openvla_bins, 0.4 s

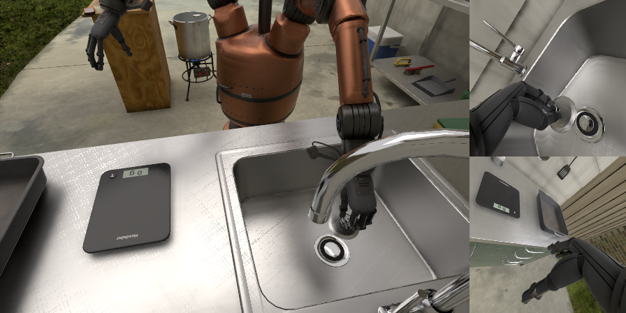R -328 -265 710, 2 72 70, -57 58 -58, 81, tips 13 -10 103, 18 89 104, 3 90 105, -11 90 102. L 246 139 572, 3 72 69, -8 -69 72, 12, tips 16 -26 104, 16 -52 106, 3 -48 105, -10 -43 102. Camera 1399, -2 -72 -70

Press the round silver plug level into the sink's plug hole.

128 128 128 128 128 128 255 128 128 128 128 128 128 128 128 128 128 128 128 130 132 131 128 128 128 2 127 129 128 128 128 128 128 128 128 128 128 128
